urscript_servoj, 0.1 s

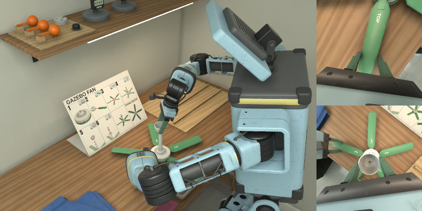R joints 85 26 -83 115 -119 88 62, 419 -40 195, 29 13 -95, 43 -90 1, 56. L joints 88 41 -113 99 -102 42 -35, 439 156 26, 10 -32 -94, -99 9 -14, 48. Torso joints 505. Base. Camera 81 1058 1098, 25 -79 -57, -95 -31 0
servoj([1.4818, 0.4540, -1.4430, 2.0143, -2.0840, 1.5355, 1.0745]) # right
rq_move(125) # right
servoj([1.5369, 0.7171, -1.9718, 1.7290, -1.7814, 0.7249, -0.6056]) # left
rq_move(143) # left
set_torso([0.505])
set_base([0.000, 0.000, 0.0000])

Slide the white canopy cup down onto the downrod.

servoj([1.4724, 0.4544, -1.4491, 2.0114, -2.0957, 1.5284, 1.0733]) # right
rq_move(148) # right
